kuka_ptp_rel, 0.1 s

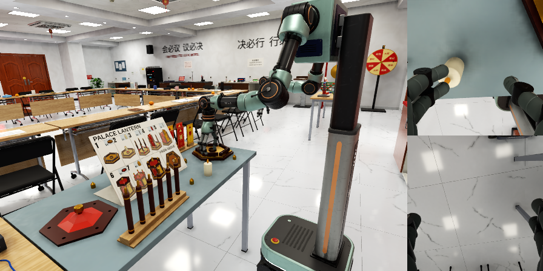R joints 7 15 94 15 -100 -89, 454 -320 924, 0 0 -100, 0 100 0, 126, tips 0 -75 146, 12 74 147, -12 74 147. L joints -2 27 88 27 -86 89, 402 404 867, -1 1 -100, 0 -100 -1, 65, tips 0 43 146, 12 -39 147, -12 -39 147. Torso joints 886. Base. Camera -269 1244 1249, 62 -74 -28, -77 -64 -3

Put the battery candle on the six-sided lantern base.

L: PTP_REL {A1 -0.97, A2 1.68, A3 -0.57, A4 1.75, A5 1.41, A6 -0.36}
L: GRIP(44.0)
L: SET_thumb({thumb_x 0.0, thumb_y -18.6, thumb_z -2.0})
L: SET_index({index_x 0.0, index_y 11.9, index_z -2.0})
L: SET_middle({middle_x 0.0, middle_y 11.9, middle_z -2.0})
